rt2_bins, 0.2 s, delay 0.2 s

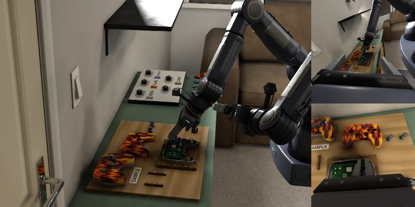R 534 33 889, 56 -1 -83, -2 -100 0, 10. L 323 346 1132, 44 -86 -26, -86 -31 -40, 110. Base. Camera 358 1631 1700, 13 -91 -39, -99 -15 1

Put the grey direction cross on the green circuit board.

0 128 129 135 128 128 128 197 128 128 128 128 128 128 0 128 128 128
